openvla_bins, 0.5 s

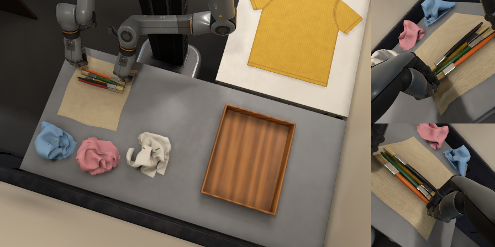R -441 -275 1200, 1 15 99, -19 97 -14, 0, tips 16 42 123, 24 52 125, 6 51 125, -13 52 121. L -260 -216 1187, 2 16 99, 39 -91 14, 0, tips 15 -43 122, 24 -52 125, 6 -52 125, -13 -52 121. Base. Camera 1165, 0 -20 -98

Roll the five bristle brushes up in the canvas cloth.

127 135 145 118 127 128 0 128 128 128 128 128 128 128 128 128 128 128 128 127 135 144 119 125 129 0 128 128 128 128 128 128 128 128 128 128 128 128 128 128 128
